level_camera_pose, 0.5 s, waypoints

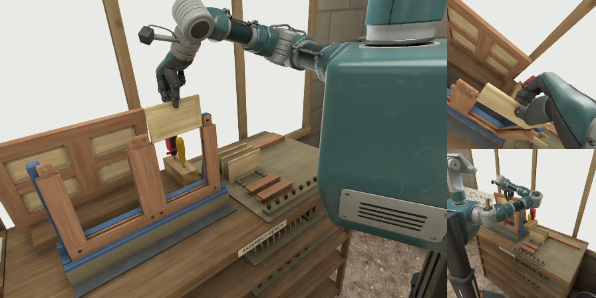R -150 173 674, -4 100 1, -66 -3 75, 3, tips 13 36 125, 23 54 125, 4 54 125, -10 43 56, -22 41 51. Base. Camera 567, -3 43 90, 100 8 0
R463543418496600501434497575003t500500500i500500500m500500500r500500500l500500500 B500500500

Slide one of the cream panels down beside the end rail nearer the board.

R463542418496600501434497575000t502521492i499492497m501489495l501499500
